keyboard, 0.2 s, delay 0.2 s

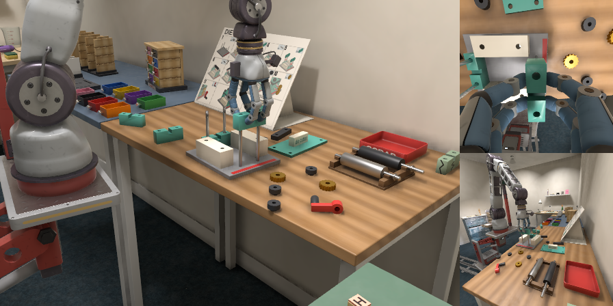R 46 320 1013, 1 100 0, 62 -1 -79, 17, tips 19 -16 146, 18 17 146, -18 16 146, -18 -17 145. Base. Camera 1279, 0 38 92, 100 0 0

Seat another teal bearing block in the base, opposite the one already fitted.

> a1 f2 x15
